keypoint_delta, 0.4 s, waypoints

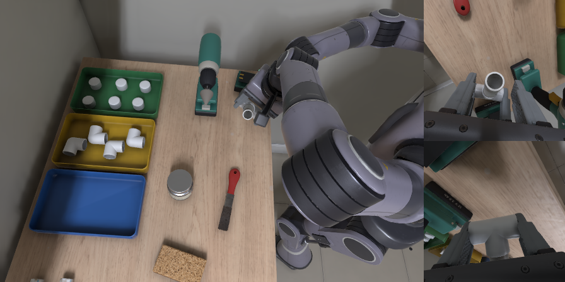R 145 687 472, -44 89 -14, 78 31 -55, 64. L 128 611 408, -26 95 16, -78 -30 55, 56. Camera 757, 5 88 46, 100 -6 0

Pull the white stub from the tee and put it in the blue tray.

R500500500508502495493496506 L500503500530512480468488523
